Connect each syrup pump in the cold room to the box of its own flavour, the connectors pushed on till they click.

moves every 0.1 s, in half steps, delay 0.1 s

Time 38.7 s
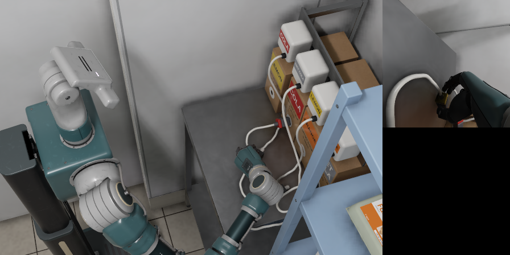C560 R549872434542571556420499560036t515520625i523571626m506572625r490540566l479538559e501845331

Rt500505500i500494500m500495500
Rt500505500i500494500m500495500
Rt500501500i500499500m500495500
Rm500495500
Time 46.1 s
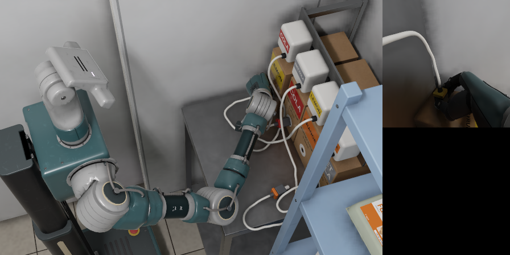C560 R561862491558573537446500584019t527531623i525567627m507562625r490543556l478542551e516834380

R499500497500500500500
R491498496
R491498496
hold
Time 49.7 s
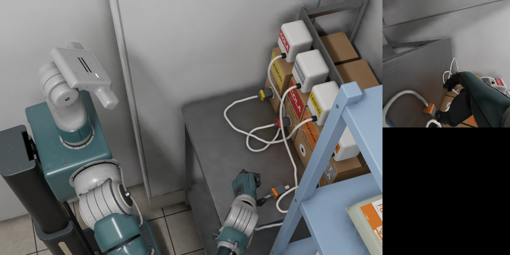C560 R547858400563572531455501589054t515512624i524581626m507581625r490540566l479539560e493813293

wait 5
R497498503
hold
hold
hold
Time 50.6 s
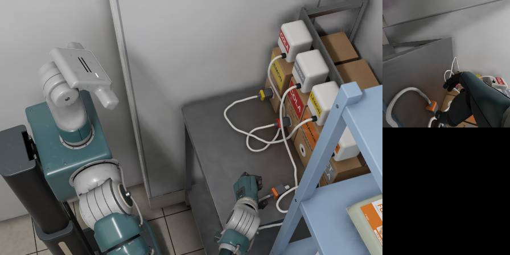C560 R548859399563572530455501590054t515512624i524581626m507581625r490540566l479539560e492813293

R497514501t500505500i500495500m500495500
R501530503501502498500
R509546505t500505500i500495500m500495500
R518552509t499504500i500495500m500495500
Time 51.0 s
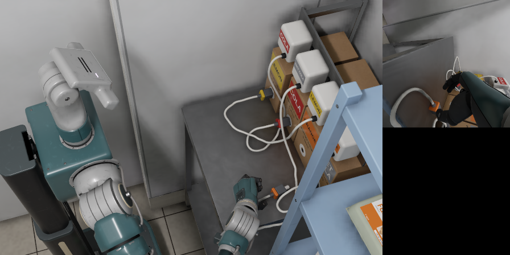C560 R549863399563571530456501590046t516516624i524577626m507577625r490540566l479539560e492814293

R534542517501500498500t499504500i500494500m500495500
R546524524t500504500i500494500m500495500
R551512528t500504500i500494500m500495500
R549508528t500504500i500494500m500495500
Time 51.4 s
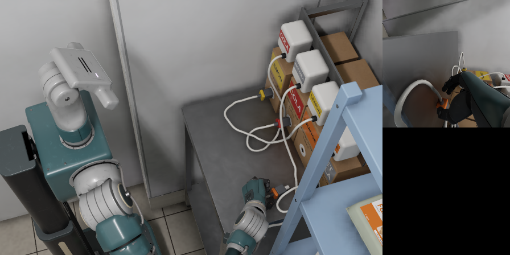C560 R557871403564571531456501590035t515520624i524570626m507571625r490540566l479539560e494822299

R539506522t500504500i500494500m500495500
R525502514t499504500i500494500m500495500
R512500509t498505500i500494500m500495500
Rt497505500m500495500
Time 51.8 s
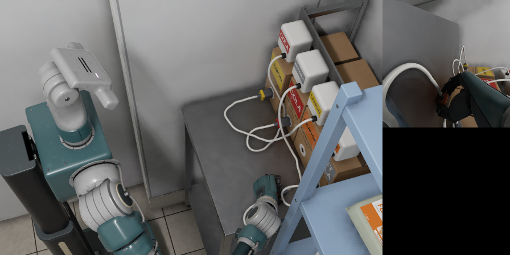C560 R564873406564571530456501590027t518522625i524563626m507565625r490540566l479539560e498827305

Rt497501499i500499499m500495500
Rt497504499i500497499m499500500
Rt498513497i499493498m499496498r500500499l500500499
Rt499521495i498489497m499493496r500500497l500500497
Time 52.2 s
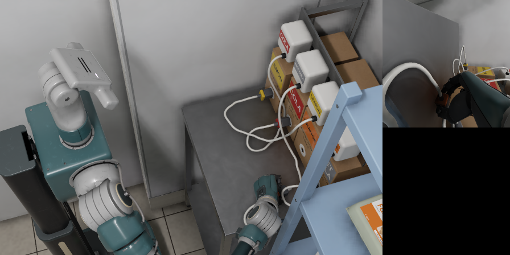C560 R564873406564571530456501590026t518521625i524561626m506562625r490540566l479539560e499828306

Rt500526493i498487496m500490496
Rm500491496r500500497
R499496504500500500500r500500497l501501498
Rl501501498
Rr500500497l501501498
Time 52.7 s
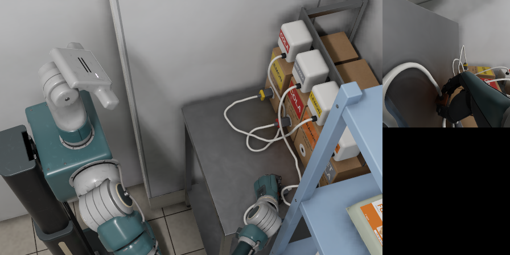C560 R564873407564571530457501590023t518523624i524560626m507560625r490540562l479540556e499828306

R497496503t500529492i497486495m499490496r500500497l500500498
R491494501t500533489i497484494m499488494l500500498
R484490498t500534488i497483493m499487494r500501497l500500498
R468484494t501534488i497482493m499486494l500501498
R450480489498500499500
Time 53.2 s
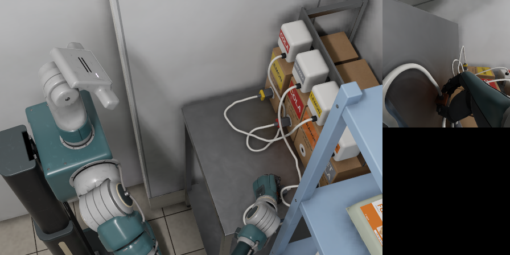C560 R563872406564571530457501590022t518523625i524561626m506560625r490540558l479541553e498827305

R440468488496500499500
R437454491493502497500t502535487i496482493r499501499l500501499
R446442507487504495500
R457440528482506495500e514512518
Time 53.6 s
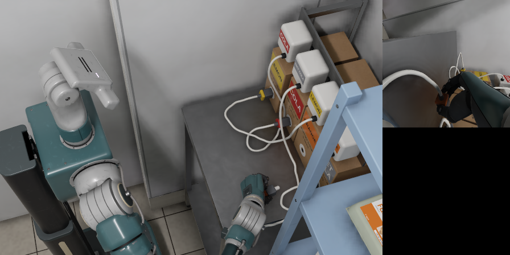C560 R553865404565571528457504590022t517524625i524560626m506561625r490541557l478542551e495821298

R472450556479508494500e533544558
R482464574477508493500e550560592
R495480584478510491500
R508494585478510491500
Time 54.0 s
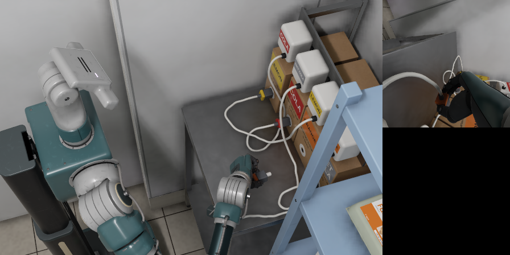C560 R547855413569571514462518591022t517524625i523561626m506561625r490542556l478542551e501828309

R523500578481508493500
R535500569483506493500
R543498555487504495500
R541498544491504496500
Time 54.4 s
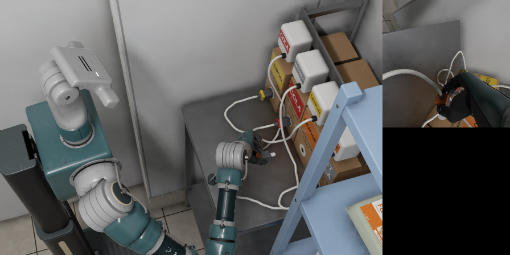C560 R552855429573568500469533589022t517524625i523561626m506561625r490542556l478542551e512835333

R529500531494502498500t501534488r500501500
R516498519496500499500
R507498509498500499500
hold
